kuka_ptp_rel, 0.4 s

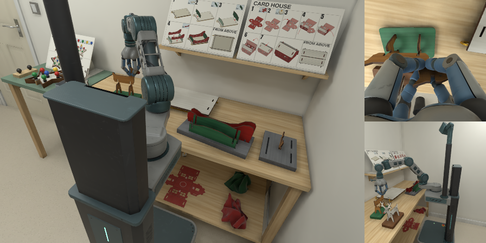R joints -16 -30 35 71 -1 74 173, 545 381 987, 0 1 -100, -60 -80 -1, 9, tips 0 -13 156, 12 0 157, 0 15 156, -15 0 156. Torso joints 589. Base. Camera -475 -316 1487, 78 27 -57, 37 -93 6

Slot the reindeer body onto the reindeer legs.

PTP_REL {A1 0.08, A2 -0.18, A3 0.58, A4 0.80, A5 0.08, A6 -1.38, A7 0.02}
GRIP(0.0)
